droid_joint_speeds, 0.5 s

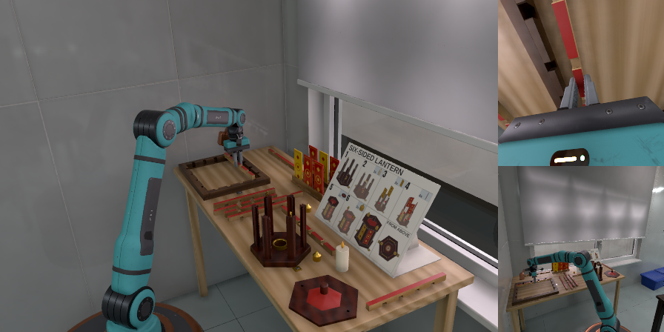R joints -30 22 86 -1 73 -51, 757 397 42, -1 -2 -100, -99 16 1, 13. Base. Camera -173 -1218 833, 48 78 -40, 84 -54 -6

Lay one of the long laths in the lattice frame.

[0.00, 0.00, 0.05, 0.01, -0.08, -0.01, 1.00, 0.000, 0.000, 0.000]
